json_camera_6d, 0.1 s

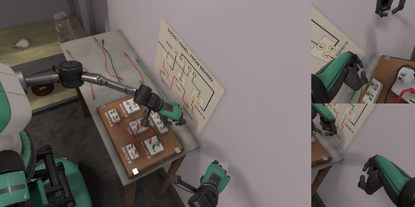R 194 260 803, 9 34 94, 59 -78 22, 5, tips 18 32 106, 18 61 107, 6 44 74, -10 40 66, -22 40 60. L 78 92 946, 13 55 82, -99 -2 17, 4, tips 17 -34 106, 18 -62 108, 7 -43 74, -10 -40 66, -21 -39 60. Base. Camera 900, 10 -57 -82
{"right": {"position": [0.194, 0.260, 0.803], "rotation": [-0.801, -0.534, 0.272, 0.591, -0.776, 0.219], "gripper": 0.005, "thumb": [0.018, 0.032, 0.106], "index": [0.018, 0.061, 0.107], "middle": [0.006, 0.044, 0.074], "ring": [-0.010, 0.040, 0.066], "little": [-0.022, 0.040, 0.060]}, "left": {"position": [0.078, 0.092, 0.946], "rotation": [-0.110, 0.834, -0.541, -0.986, -0.023, 0.166], "gripper": 0.004, "thumb": [0.017, -0.034, 0.106], "index": [0.018, -0.062, 0.108], "middle": [0.007, -0.043, 0.074], "ring": [-0.010, -0.040, 0.066], "little": [-0.021, -0.039, 0.060]}, "base": [0.000, 0.000, 0.000]}

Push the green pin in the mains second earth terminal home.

{"right": {"position": [0.194, 0.260, 0.804], "rotation": [-0.801, -0.534, 0.271, 0.592, -0.776, 0.219], "gripper": 0.005, "thumb": [0.017, 0.032, 0.106], "index": [0.018, 0.060, 0.108], "middle": [0.006, 0.044, 0.074], "ring": [-0.010, 0.040, 0.066], "little": [-0.021, 0.040, 0.060]}, "left": {"position": [0.077, 0.101, 0.960], "rotation": [-0.108, 0.836, -0.539, -0.986, -0.022, 0.165], "gripper": 0.005, "thumb": [0.018, -0.032, 0.106], "index": [0.018, -0.062, 0.107], "middle": [0.007, -0.043, 0.073], "ring": [-0.010, -0.040, 0.066], "little": [-0.021, -0.039, 0.059]}, "base": [0.000, 0.000, 0.000]}
